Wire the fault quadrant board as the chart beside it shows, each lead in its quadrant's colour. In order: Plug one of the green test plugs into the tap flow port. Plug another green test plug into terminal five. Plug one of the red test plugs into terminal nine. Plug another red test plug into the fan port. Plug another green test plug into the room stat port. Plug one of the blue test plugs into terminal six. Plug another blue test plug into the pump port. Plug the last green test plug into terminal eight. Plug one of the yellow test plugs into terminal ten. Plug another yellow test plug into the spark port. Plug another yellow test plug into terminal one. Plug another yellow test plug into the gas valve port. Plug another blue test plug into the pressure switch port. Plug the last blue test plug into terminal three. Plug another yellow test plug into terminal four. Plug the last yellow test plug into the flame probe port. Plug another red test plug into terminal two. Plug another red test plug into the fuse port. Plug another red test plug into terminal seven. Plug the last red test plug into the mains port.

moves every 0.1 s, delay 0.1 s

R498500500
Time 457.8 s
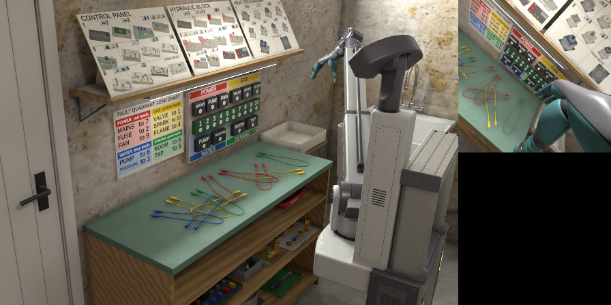C521 R610632824500600501415499553093t515490622i521603619m504605623r487605619l472601598e632595791

R498498500
R498493500e500493500
R498487500e500487500
R498481500e500481500
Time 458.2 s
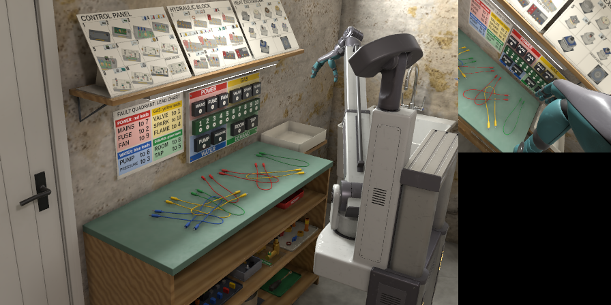C521 R609629824500600501415499553093t515490622i521603619m504605623r487605619l472601598e632594791

R498477500e500477500
R499472500e500472500
R499470500e500471499
R498473500e500474499
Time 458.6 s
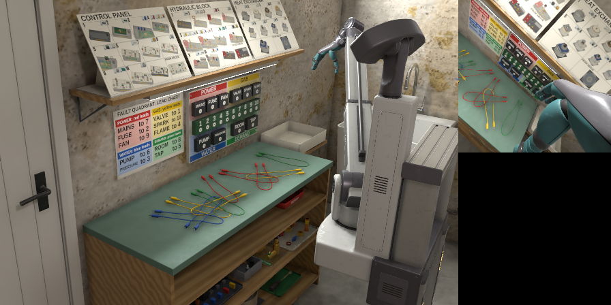C521 R610619824500600501415499553093t515490622i521603619m504605623r487605619l472601598e632584791

R498476500e500477499
R498476500e500477499
R498476500e500477499
R498477500e500477500
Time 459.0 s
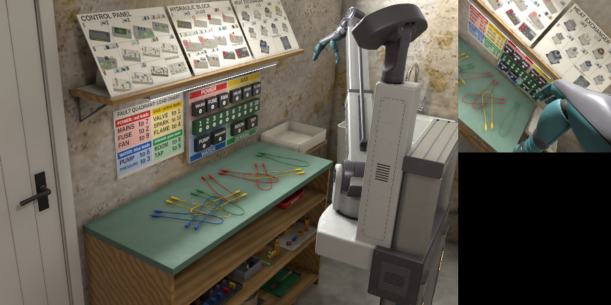C521 R609608824499600501415499553093t515490622i521603619m504605623r487605619l472601598e632574791

R498476501e500477499
R498476501e500477499
R499477500e500478500
R498479500e500479501
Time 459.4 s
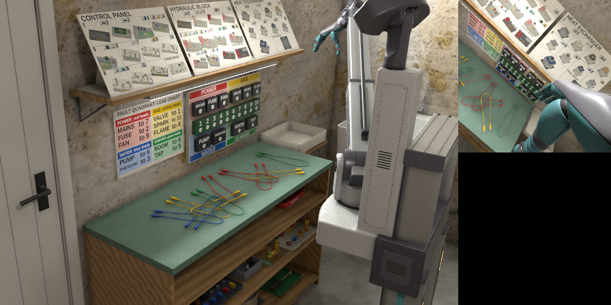C521 R609598824499600501415499553093t515490622i521603619m504605623r487605619l472601598e632564791

R498483500e500483501
R498489500e500489500
hold
hold
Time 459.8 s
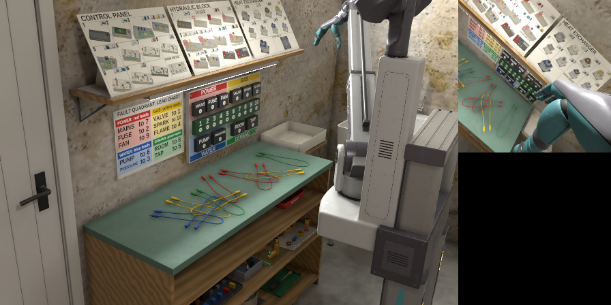C521 R609592824500600501415499553093t515490622i521603619m504605623r487605619l472601598e632556791

hold
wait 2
Ri499500500m500493501r500498501
Ri497500500m500469498r500479503l501492504
Ri495500500m501450485r500454495l502470507
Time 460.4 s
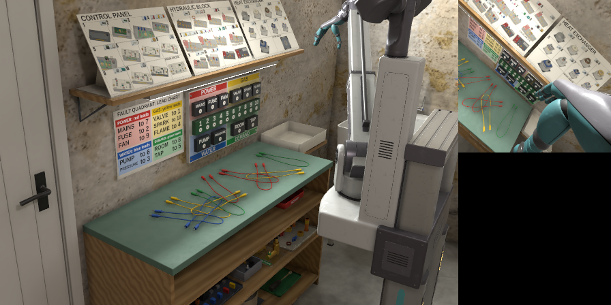C521 R610592824500600501415499553093t515490622i521603619m504604623r487605620l472601598e632556791

Rm502446472r503436471l507443493
Ri497500500m502463471r504450461l509442472
Rr503472464l507463470
Rr502491481
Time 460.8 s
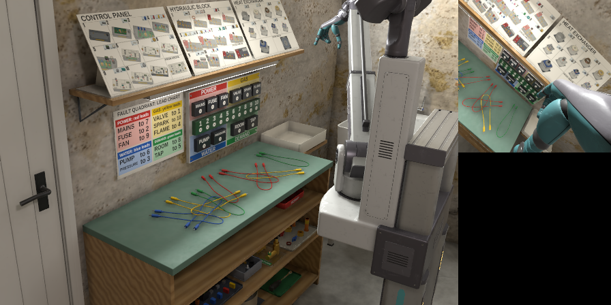C521 R610592824500600501415499553069t515490622i516603619m505544600r490540598l477547595e632556791

Rm500496493
Rl502499498 B500499500
Rr500500498l502499498 B501493500
Rl502499497 B503483500
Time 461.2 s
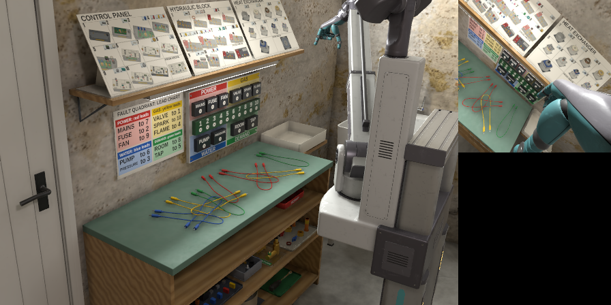C521 R609592824500600501415499553065t515490622i516603619m506537588r492531580l480533575e632556791

Rm500500499 B505471499
R500502505 B506460499
Rl501500498 B507451499
B509444499
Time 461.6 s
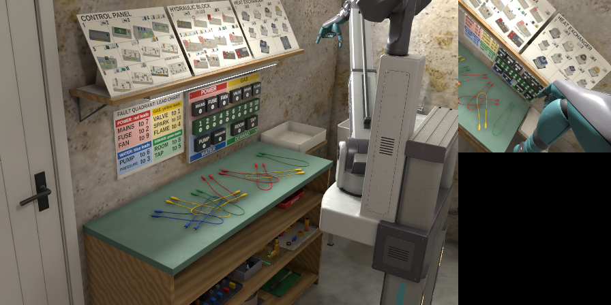C521 R614592834500600501415499553065t515490622i516603619m506536587r492531578l481532573e637556802

B510439499
B510434499
B510434499
B510435499
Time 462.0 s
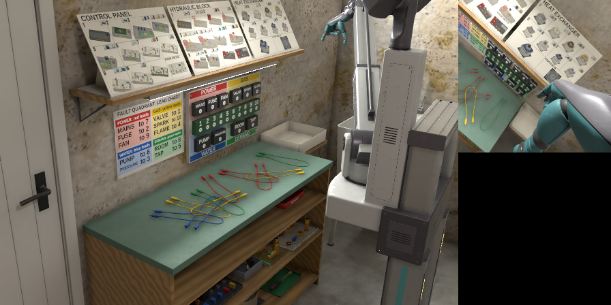C521 R625592858500600501415499553065t515490622i515603619m506536587r492531578l481532571e648556826

B510439499
B509444500
B508452500
B506462499
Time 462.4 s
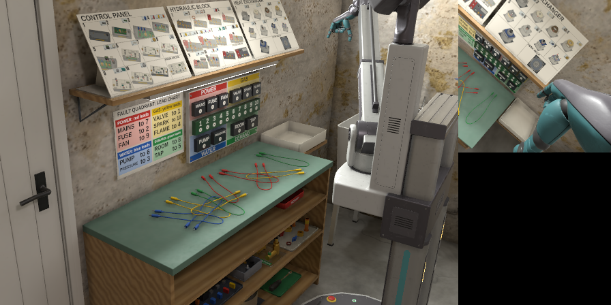C521 R636592882500600500415499553065t515490622i515603619m506536587r492531578l481532571e658556849

B504473499
B502485500
hold
hold
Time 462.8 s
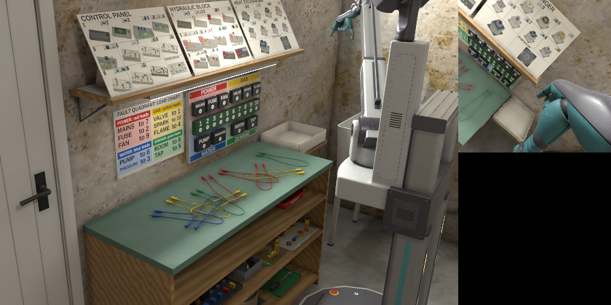C521 R641592894499600500415499553065t515490622i515603619m506536587r492531578l481532571e663556860

hold
hold
R492512500500503501500t500502500i500499500
R484524497499507502500t500505500i500496501
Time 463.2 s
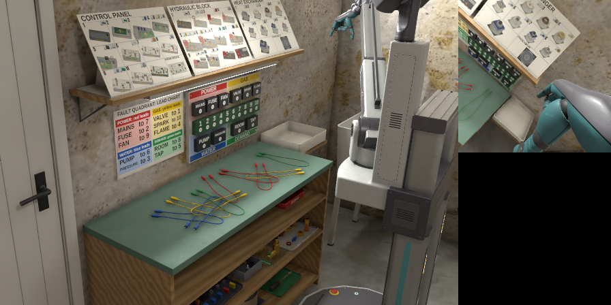C521 R641592893500600501415499553065t515490622i515603619m506536587r492531578l481532571e664556861

R476537496499510504500t500509500i500493502
R473544496499512505500t500510500i500491503
R471547495499514505500t500510499i499490501
R471547496499514504500t500511493i499489494
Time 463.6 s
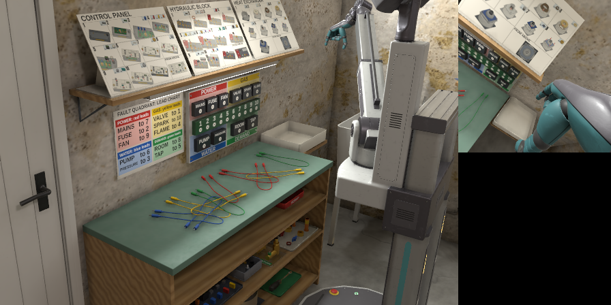C521 R632606892494600499424496564053t515498622i516597621m506536587r492531578l481532571e657571856

R471548495498514505500t500511487i500489488
R470548496499514505500t500509487i501490485
R471548496499514505500t501509490i502490489
R471548495499513505500i501496494
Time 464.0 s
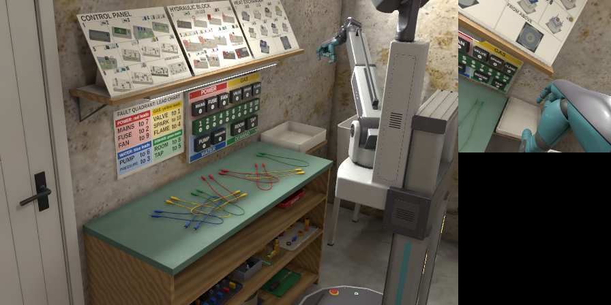C521 R620627890487599499439493579032t515512611i515582611m506536587r492531578l481532571e646591848

R471548495499513505500t501505497i501496498
R471547495499514504500t500504499l501500499
R471547496499514504500t500509498i501491497m500499497r500499497l501500497
R471548496499513505500t500501500i500499500m500501500r499500500l501500500
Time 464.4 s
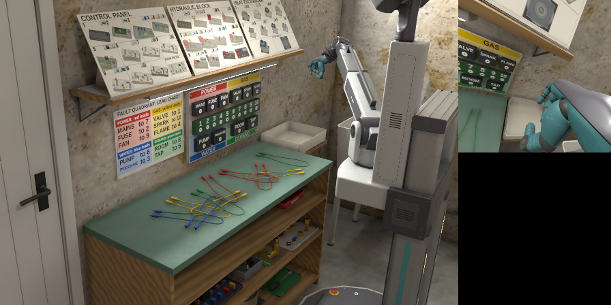C521 R608647888480598500457491590022t516519606i517576605m506536587r492531578l481532571e635610841

R471548495499513505500t500499500m500501501
R472547495499514505500m500501502r500500501
R471548495499514505500
R471548495499514504500
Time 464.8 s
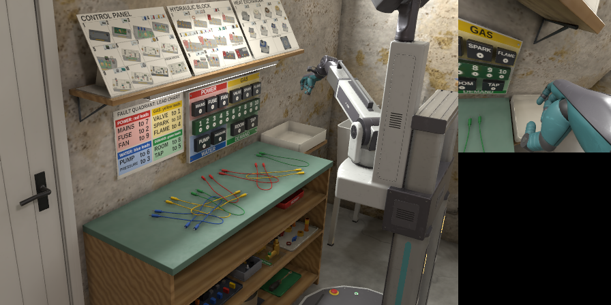C521 R596668886472596503476490597019t516521605i517575605m506537586r491531578l482532571e624629835

R471548495498514504500
R472547496499513505500
R472548496499513505500
R472548495499514504500
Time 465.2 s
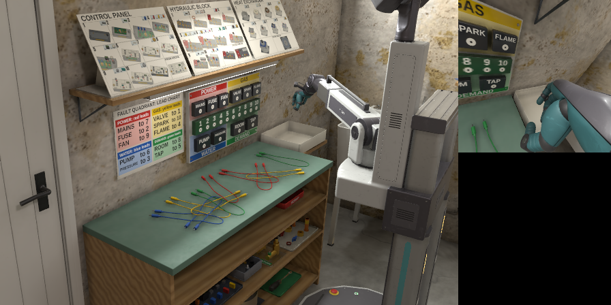C521 R584689884466594507497492600020t516521605i517575605m506537587r491531578l482532571e612647830

R471549495498514505500
R471549495498514505500
R471548495499514505500
R471547495499514504500
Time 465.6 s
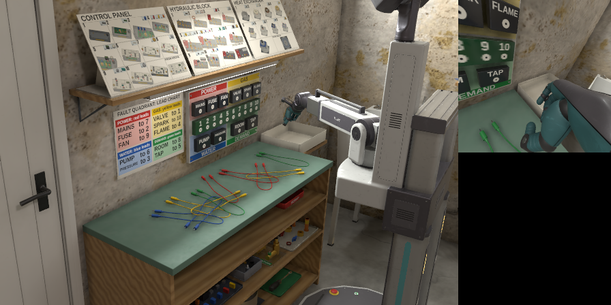C521 R572709883461592512518495598020t516521605i517575605m506537587r491531578l482532571e599665826

R472547496499514504500
R472548496499514505500
R472547495498513505500
R474544495498512505500
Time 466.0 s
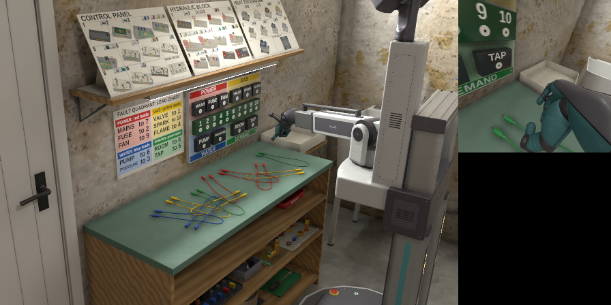C521 R560730881458589519537498593020t516521605i517575605m506537587r491531578l482532571e585682823

R479536496499511504500
R485526497499508502500
R492513499499504501500
R497504500
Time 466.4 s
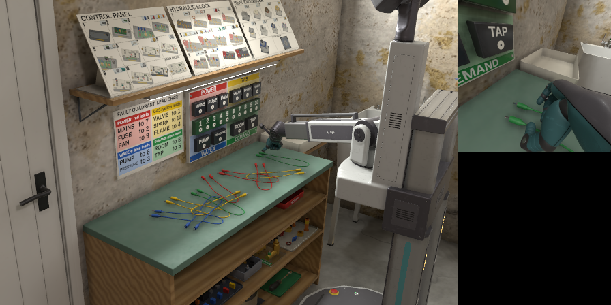C521 R551745879457587524551502586020t516521605i517575605m506537587r491531578l482532571e574696822

hold
hold
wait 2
R499500501
hold
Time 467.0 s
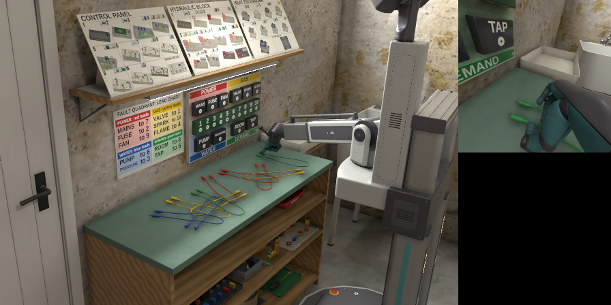C521 R550746879456587524552503586020t516521605i517575605m506537587r491531578l482532571e573696822

R500500501
R500500501
hold
R498502501t501501499i500499500
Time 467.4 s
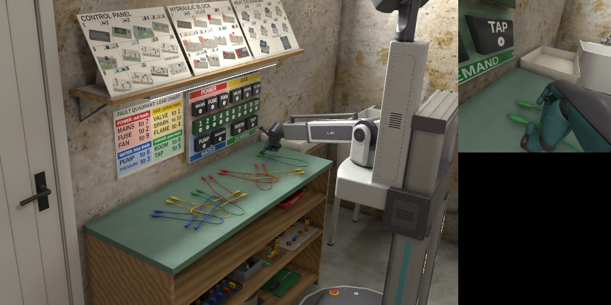C521 R550746879456587524552503586020t516521605i517575605m506537587r491531578l482532571e573696822

R491508503500498500500t501504498i500495500
R484514505501496501500t501504499
R483517506501495501500t500505499i500495500
R487516505500496500500t500504500i500495500
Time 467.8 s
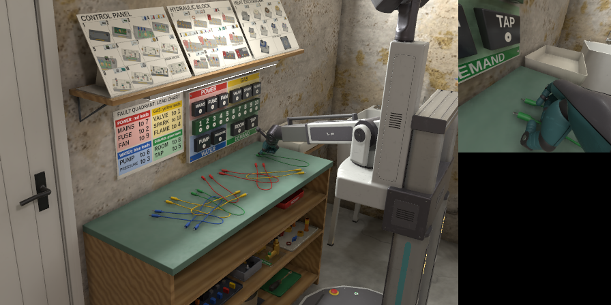C521 R546750881455586523548502587015t517524604i517571605m506536587r491531578l482532571e571699823

R492515503
R495512502i500497500
R498508501t500502500
R499506500t500499499i500498499
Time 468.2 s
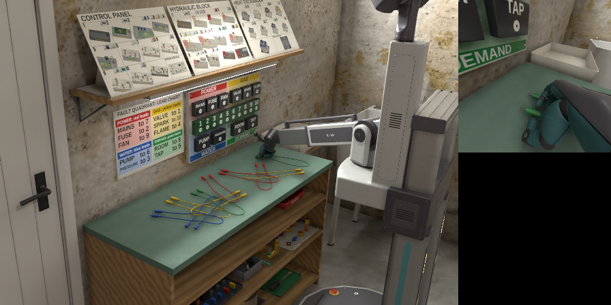C521 R543756882454586521546502589009t517528604i518566605m506536587r491531578l482532571e569705826

Rt501505498i502492497m500499498r500499497l501500498
R499505500t501512495i502487494m500498496r500499496l502499496
R499504500t501513495i502487494m500498496r500499496
Rt499497501i498507503m500501502r500501502l500501502
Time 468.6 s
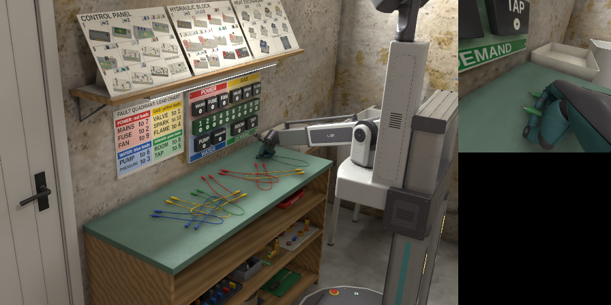C521 R543756882455586522546502589000t518534601i519558601m506535584r492530576l483531568e569706826

Rt499494503i498510505l500501502
Ri498511505
R500500500t499495503i498510504m500501502l500501502
R500498501t499495502i498509504
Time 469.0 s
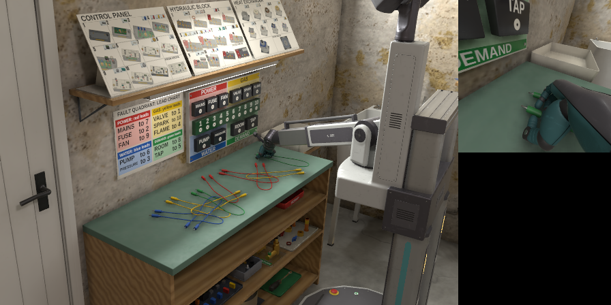C521 R543756882455586522546502589004t518530603i518563603m506536586r492531578l482532569e568706826

R500498501t500497501i499508503
Rt500501500l500500501
Rt500503499r500500499
Ri499501501
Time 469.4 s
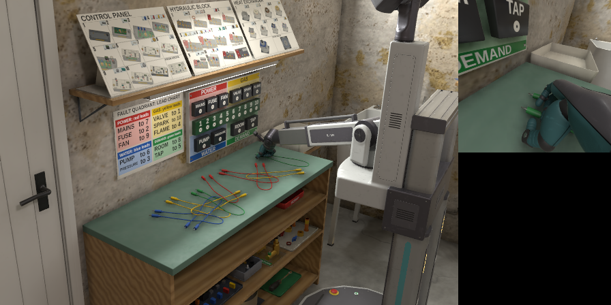C521 R543755882454586521546502589011t517527605i518570606m506537587r492532579l482532570e569705826

R499501500t500500499i499502500
R499504500t500503500i500496499
R499508500i501494499
R500509500
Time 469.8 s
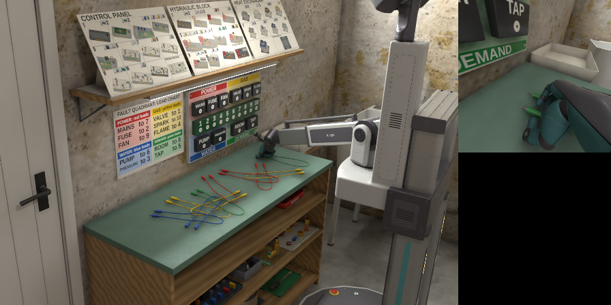C521 R543755882454586522546502589008t517530604i518569605m506537587r492532578l482532571e569705826

R499508500i500496500
R499506500t500501500i500496500
R499505500t500501500
R499504500t500502501i500497501
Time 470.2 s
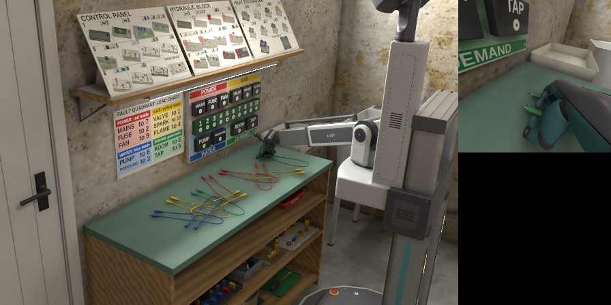C521 R543756882454586522546502589003t518532603i519563603m506537587r492532578l482532571e569706826

Rt499503501i500497501
Rt499503500i500497500
Rt499504500i500496500
Rt499501500i500499500
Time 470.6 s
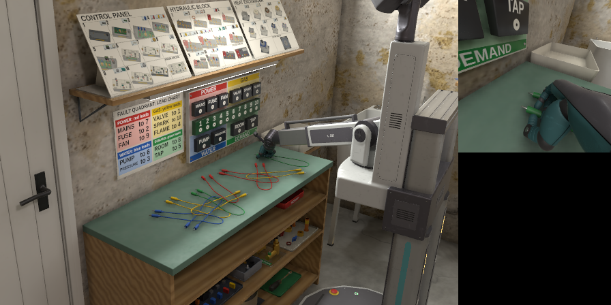C521 R543756882454586521546502589000t518534604i519560604m506537587r492532578l482532571e569706826

Rt500508496i502492496m500499497r500499497l501500498
Rt501516492i503486491m500498496r500499496l501499496
Rt502519489i504483488m500498496r500499496l502499496
Rt501519489i503483488m500498496r500499496l502499496
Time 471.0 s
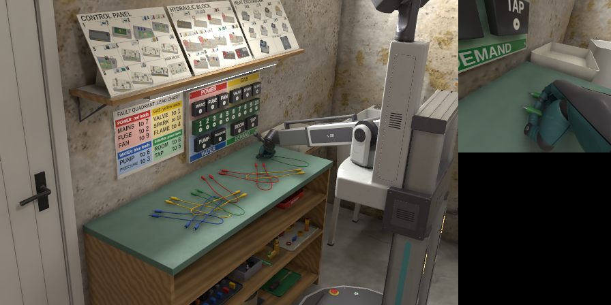C521 R543756882454586521546502589000t519536603i520557603m506535584r492531576l482532568e569706826

R499503501m500498496r500499496l502500496
Rm500498496r500499496l501499496
Rm500499496r500499496l501499496
Rm500499496r500499496l500499496
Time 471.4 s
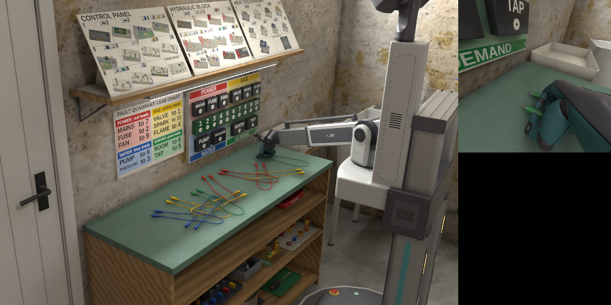C521 R543756882454586521546503589000t519536604i519557603m506533579r492530572l484531563e569706826

Rm500499496r500499496
R499502501t501510495i502491495m500499499r500500499l500500499
R499500501t500499500i500500499m500500502r500501502l500500502
R499498501i499500500m500501503
R499498501i498500499
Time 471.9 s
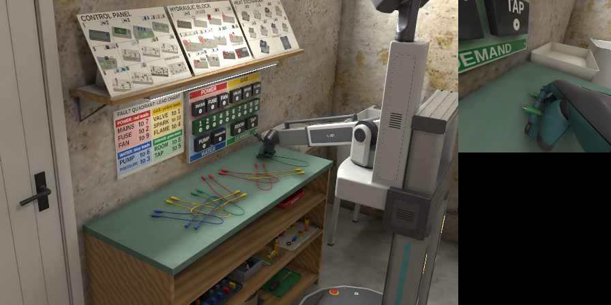C521 R543756882454586521546503589000t518536604i521558604m507532577r492529570l483530560e569705826

R500498500t500499499i499500499
R500499500t500499500
Rt500495500i500504500m500500501l500500501
Rt499493500i499507501m500501503r500500503l499501504
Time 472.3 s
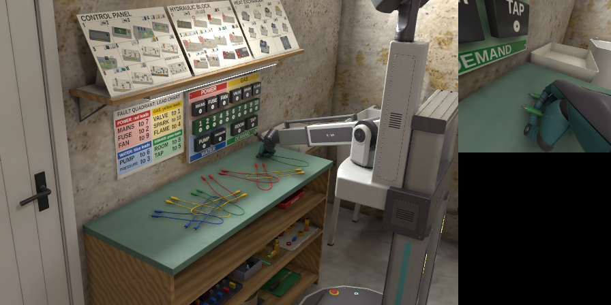C521 R543755882454586521546503589000t519534604i519560603m507533579r492530571l483530561e569705826

Ri499507502m500502506r499501503l499501505
R500502500t499504500i500497500m500503507r499501506l499502508
R500506500t500505500i500496500
R499508501
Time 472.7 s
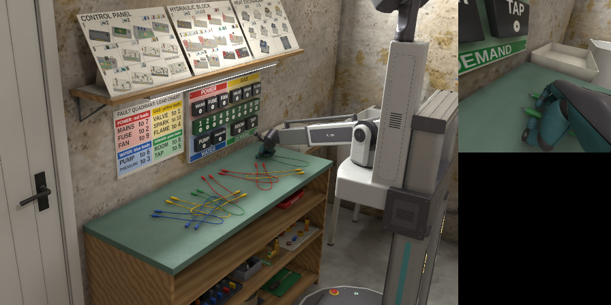C521 R543755882454586521546502589007t518529604i518566605m507535584r491531575l482531566e569705826

R499507500t500503500i500496500l500501502
hold
R499505500i500497501
Rt499503499i500497499r500500499
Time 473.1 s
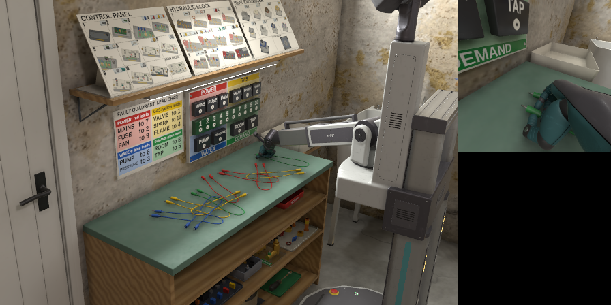C521 R543756882454586522546502589000t519534603i519559603m507536586r491531578l482532570e569706826

Rt500511495i502490495m500499496r500499496l501499497
Rt501518490i504484489m500498496l502499496
Rt501518490i504483489m500498496r501499496
Rt501518490m500498496r501499496l502500496
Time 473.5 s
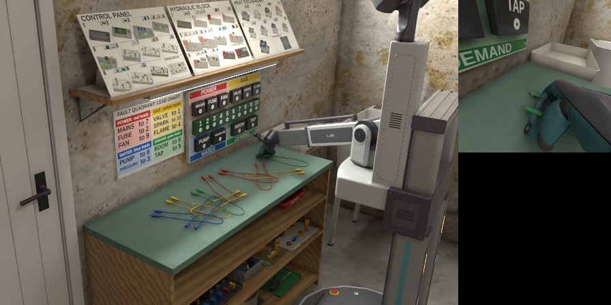C521 R543756882454586521546502589000t519536603i519557603m507535584r491531576l482531568e569706826

Rm500498496r500499496l501499496
R500503501t500517490i503485490m500499496r500499496l501499496
R500500501t500513493i503488493m500499496r500499496l501499496
R499495501t500511494i502489494m500499496r500499496l501500497
